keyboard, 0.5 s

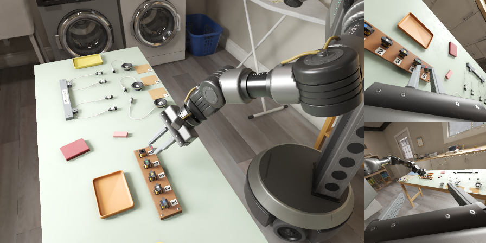R 279 340 1178, -50 14 -85, -86 3 51, 110. L -77 580 551, -71 70 -14, -55 -41 73, 24. Camera 654, 0 66 75, 100 0 0

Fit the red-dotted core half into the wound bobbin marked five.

L> a22 f22 w19 k22 e8 x24
